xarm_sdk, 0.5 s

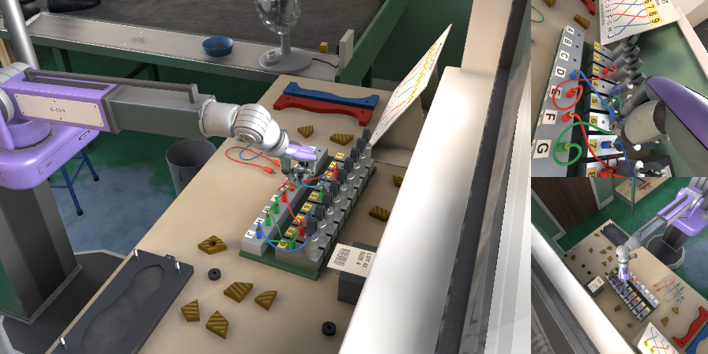R 810 91 139, 11 -8 -99, 54 84 0, 0, tips 16 44 122, 17 55 121, 7 34 75, -8 30 66, -17 31 59. Base. Camera 1186 -884 962, -34 72 -61, 92 40 -4
arm.set_servo_cartesian([810.0, 91.0, 139.1, -179.8, 7.8, 147.4])
arm.set_gripper_position(0)
arm.move_thumb(16.1, 43.8, 122.0)
arm.move_index(16.9, 54.7, 120.7)
arm.move_middle(6.8, 34.2, 75.1)
arm.move_ring(-8.0, 29.6, 65.9)
arm.move_little(-17.3, 30.8, 58.7)
base.move(0.0, 0.0, 0.0)

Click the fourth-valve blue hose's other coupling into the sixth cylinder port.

arm.set_servo_cartesian([810.8, 89.6, 140.5, -179.9, 7.9, 147.4])
arm.set_gripper_position(4)
arm.move_thumb(16.1, 52.5, 118.5)
arm.move_index(18.1, 47.3, 118.5)
arm.move_middle(7.4, 33.2, 72.7)
arm.move_ring(-8.2, 29.8, 64.1)
arm.move_little(-16.4, 30.8, 60.3)
base.move(0.1, -0.1, 0.0)
